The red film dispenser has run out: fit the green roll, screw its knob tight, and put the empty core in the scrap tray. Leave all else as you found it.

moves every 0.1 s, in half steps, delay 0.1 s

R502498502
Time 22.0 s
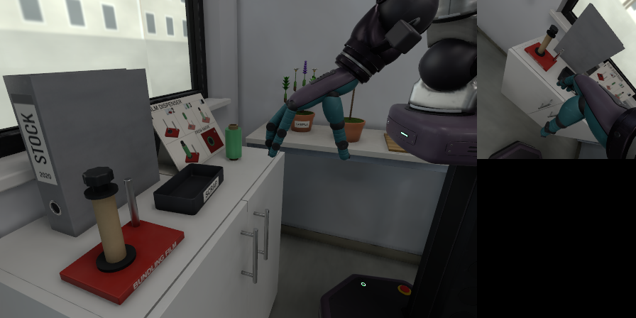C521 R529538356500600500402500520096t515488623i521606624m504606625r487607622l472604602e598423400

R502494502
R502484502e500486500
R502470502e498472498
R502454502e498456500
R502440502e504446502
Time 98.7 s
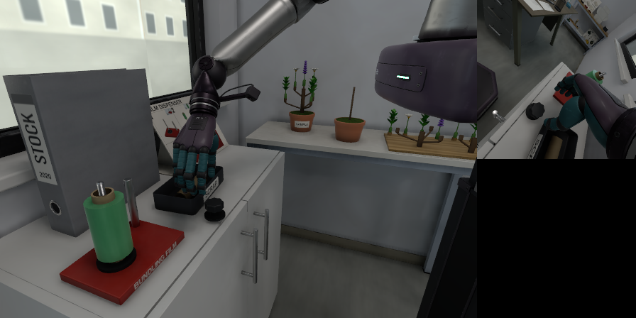C521 R484562377500600500480500402070t515505624i521589626m504589625r487589622l472591609e550458434

hold
hold
hold
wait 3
R500498498
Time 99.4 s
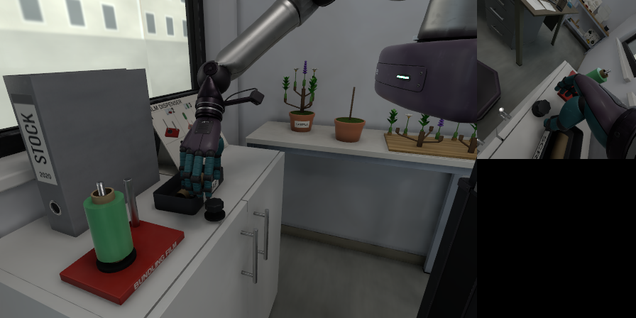C521 R485563379501600500480500402070t515505624i521589626m504589625r487589622l472591609e552460435

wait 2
R504516498t500505500i500496500m500495500r500495500l500494501
R508534501
R510554501t500505500i500496500m500495500r500495500l500495500
R510564501t500505500i500496500m500495500r500495500l500496500
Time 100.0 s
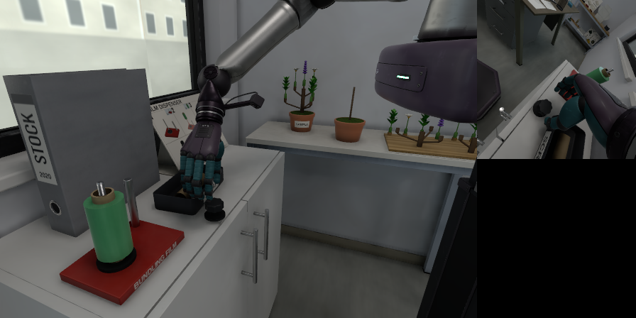C521 R486567379501600500480500402062t515509624i521585626m504585625r487585622l472585610e552461435

R506560500i500495500m500495500
R504550498t500501500i500499500m501500500
R502532498t500509500i500496500m500498500
Rt499500500i500499500m500500501
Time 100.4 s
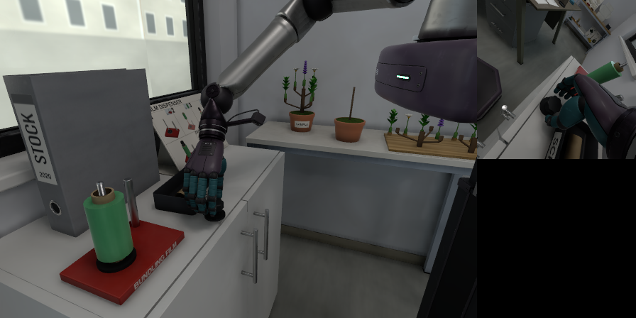C521 R487576379501600500480500402054t515512624i521582626m504581625r487581622l472582610e550468435

Rt500509499i500494499m500497500
Rt500497500i500500499m500499500
Rt500498500i500501500
hold
Rt500512500i500489501m500488500r500488500l500489500
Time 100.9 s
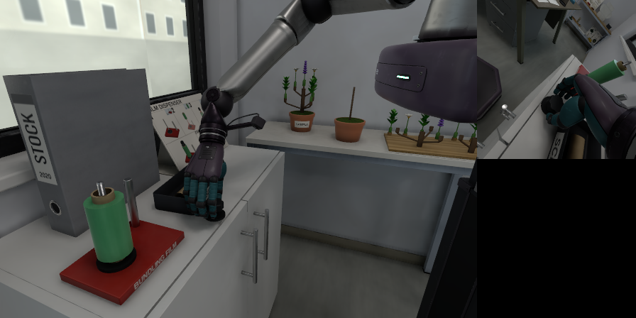C521 R487577379501600500480500402049t515516624i521579625m504579625r487581622l472582610e550469435

Rt500512500i500488500
Rt500511500i500488500m500488500r500487500l500490499
Rt501505499i500498499m500501499r500497500l500497500
Rt502519495i500493498m500499498
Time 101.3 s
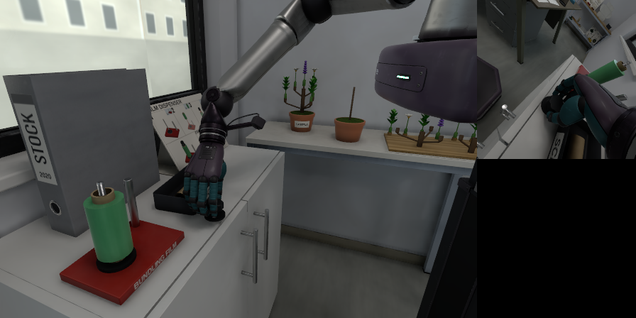C521 R487577379501600500480500402036t515520625i521572626m504571626r487569622l472571609e550469435

Rt503532489i499487496m500495497
R502488500t503532489i499482495m501492497
R502466498t503531489i499478494m501487497r500497500l500497500
R495438492t503529490i499477494
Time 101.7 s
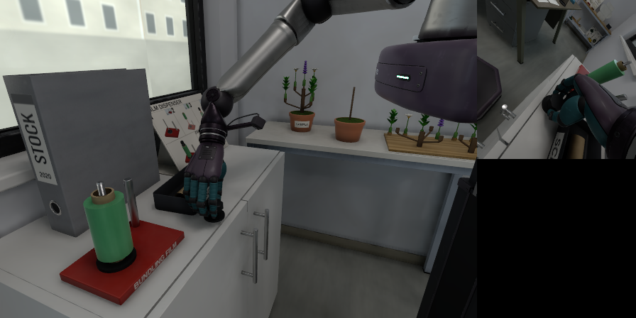C521 R487577379501600500480500402034t515525624i521575626m503574625r487568622l472570610e550469435

R479414479
R460404461t503530489
R446404444e458446475
R432408433500502500500
